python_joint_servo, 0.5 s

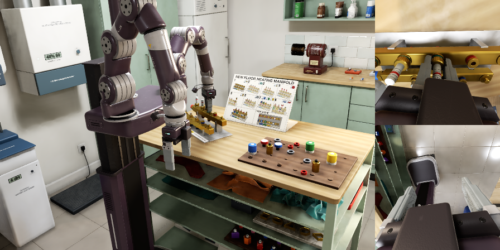R joints 13 15 18 128 0 18 -13, 329 -249 269, 0 0 -100, 0 -100 0, 94. L joints 95 49 32 72 0 27 -50, 19 624 119, 0 0 -100, 71 -70 0, 26. Torso joints 908. Base. Camera 833 -1050 759, -46 81 -37, 88 48 -6
right.servo_j([0.220, 0.267, 0.316, 2.240, 0.001, 0.320, -0.221])
right.gripper.move(0.094)
left.servo_j([1.665, 0.849, 0.566, 1.250, 0.004, 0.472, -0.879])
left.gripper.move(0.026)
torso.move(0.908)
base.move(0.000, 0.000, 0.000)

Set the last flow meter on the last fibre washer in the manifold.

right.servo_j([0.218, 0.266, 0.316, 2.240, -0.001, 0.321, -0.217])
left.servo_j([1.661, 0.854, 0.564, 1.247, -0.011, 0.467, -1.943])
left.gripper.move(0.000)
